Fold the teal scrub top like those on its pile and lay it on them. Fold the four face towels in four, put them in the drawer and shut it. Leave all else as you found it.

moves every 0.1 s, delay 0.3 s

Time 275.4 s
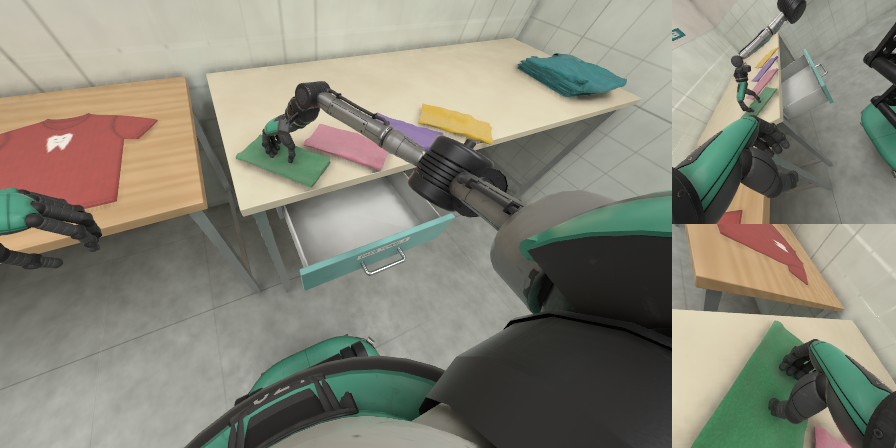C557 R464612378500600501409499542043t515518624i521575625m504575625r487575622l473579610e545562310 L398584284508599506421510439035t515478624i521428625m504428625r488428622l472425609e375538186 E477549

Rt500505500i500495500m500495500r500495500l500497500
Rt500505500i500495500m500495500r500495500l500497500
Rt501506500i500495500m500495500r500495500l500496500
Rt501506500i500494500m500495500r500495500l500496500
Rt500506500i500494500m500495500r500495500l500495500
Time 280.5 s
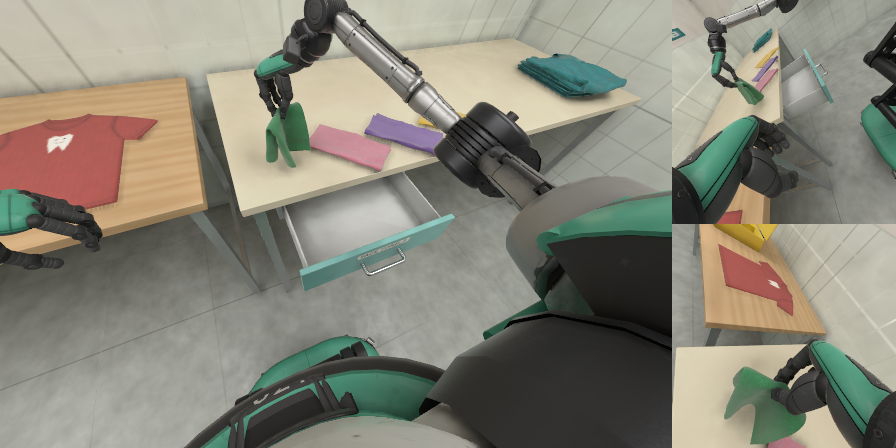C557 R467576375493600503406492533005t516531625i521550626m509550626r487547622l472549609e553552314 L398585284508599506421510439035t515478624i521428625m504428625r488428622l472425609e375538186 E477549

hold
hold
hold
hold
R505499494500497501500
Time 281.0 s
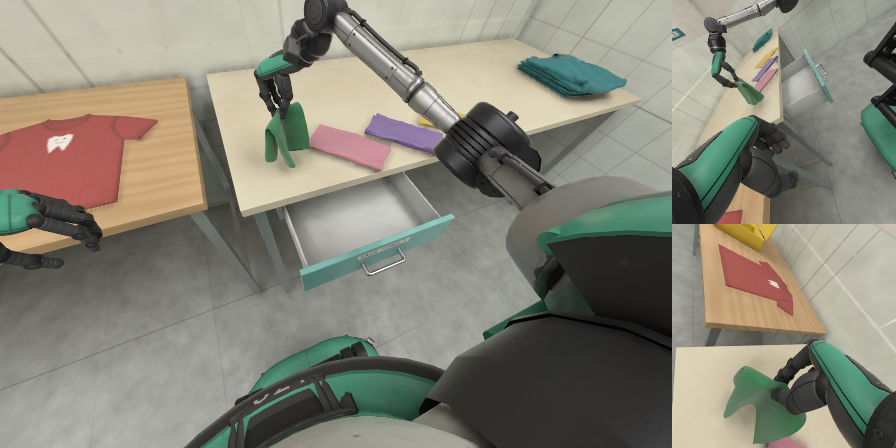C557 R467576375493600503406492533005t516531625i521550626m509550626r487547622l472549609e553552314 L398585284508599506421510439035t515478624i521428625m504428625r488428622l472425609e375538186 E477549

R509499488500493501500
R511499485500491501500e517503497
R512499485500491502500e517502497
R513499484500491502500
R513499483500491501500
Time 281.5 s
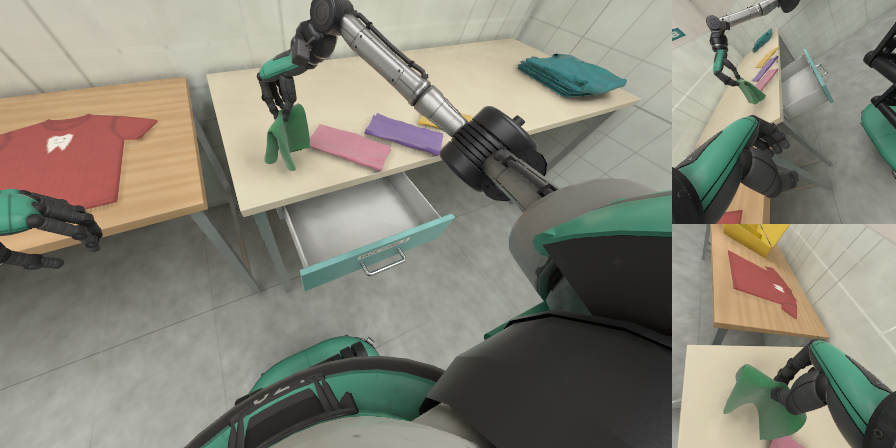C557 R470576371491600502404491525004t517531625i521550626m508550626r487547622l472549609e558553313 L398585284508599506421510439035t515478624i521428625m504428625r488428622l472425609e375538186 E477549

R514500482500490501500
R514500481500490502500
R515499481499490502500
R516500480499489501500m497488493
R517500479499489502500
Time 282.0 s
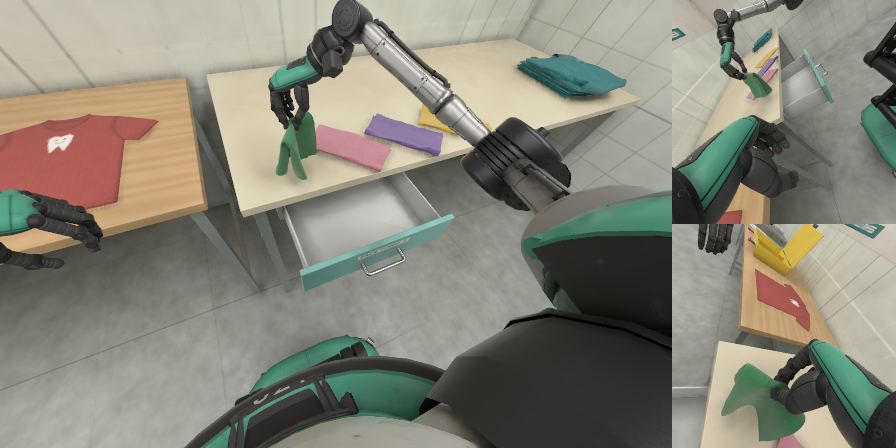C557 R477576362488599502401488508004t518531625i521551626m508550626r487547622l472549609e567556310 L398585284508599506421510439035t515478624i521428625m504428625r488428622l472425609e375538186 E477549

R518501478499489502500
R520503476499489502500
R522505474499488502500
R523507474499488502500
R522509475499489502500m497488494e523500487
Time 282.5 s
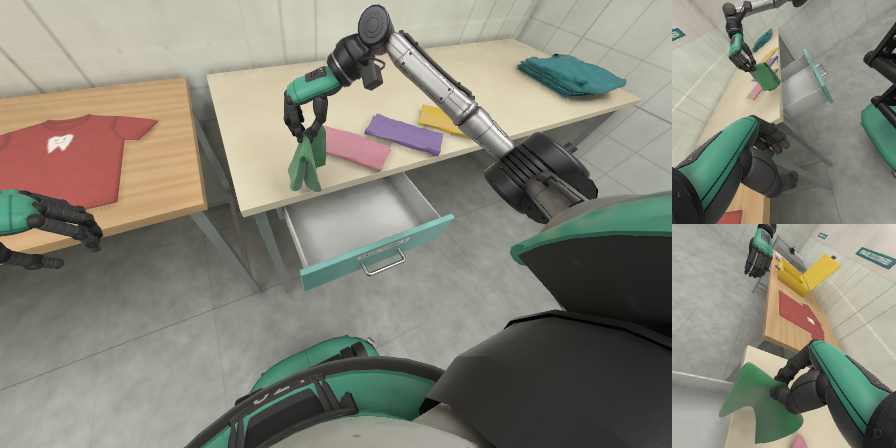C557 R486577350485599498402484488004t519532625i521551626m508550626r487547622l472549609e577558306 L398585284508599506421510439035t515478624i521428625m504428625r488428622l472425609e375538186 E477549

R518512478499490502500
R514515481498492503500
R509524484498493504500
R506532487498494505500
R503538489497495505500
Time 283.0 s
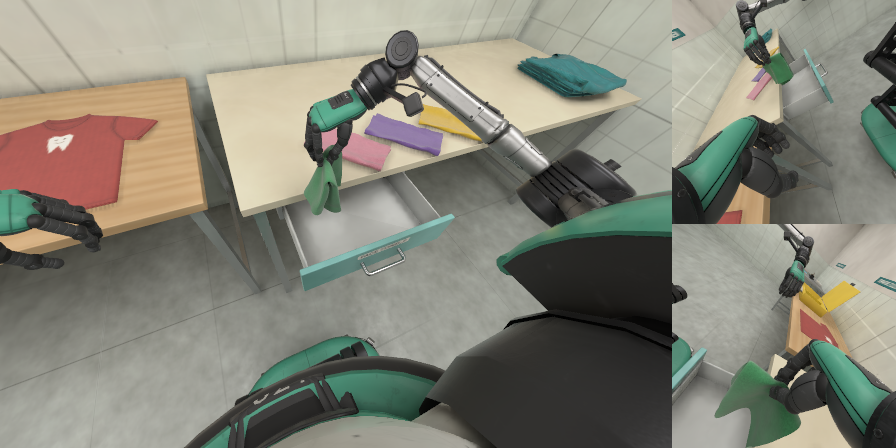C557 R497582337481598494407480469003t520532625i521551626m508550626r487547622l472549609e589559298 L398585284508599506421510439035t515478624i521428625m504428625r488428622l472425609e375538186 E477549

R500539492497497506500
R495534493497498507500
R489527493497500508500
R482522492496500509500e492515496
R479520491496500509500
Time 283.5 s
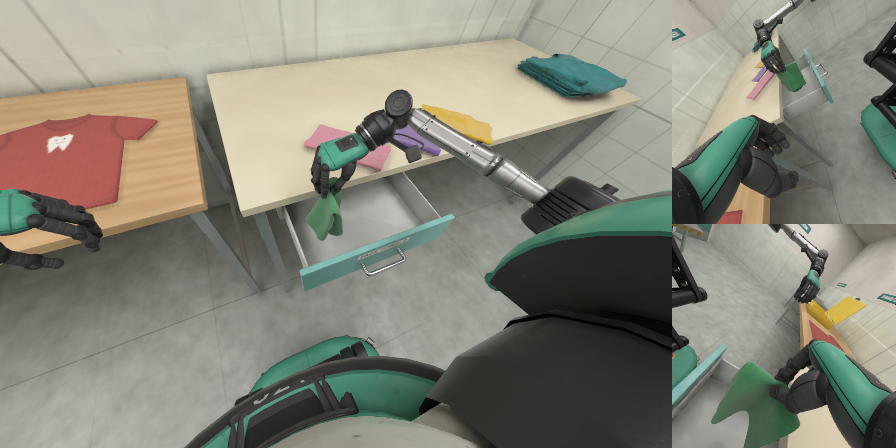C557 R496602330470594487413467463003t520533625i521551626m508550626r487547622l472549609e591567292 L398585284508599506421510439035t515478624i521428625m504428625r488428622l472425609e375538186 E477549

R481520492497500507500
R485520493498500506500 L500499500
R491519496499500504500
R498517499499500503500
R509514504
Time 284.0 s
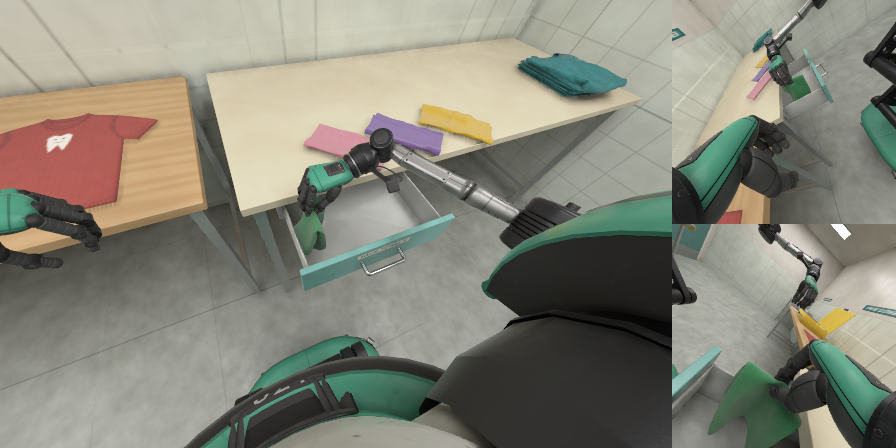C557 R487612327458589482418454465003t520533625i521552626m508550627r487547622l472549609e585575290 L398584284508599506421510439035t515478624i521428625m504428625r488428622l472425609e375538186 E477549

R519512507
R523511509
R522512509500501499500
R520514508501500498500
R519514508501500497500
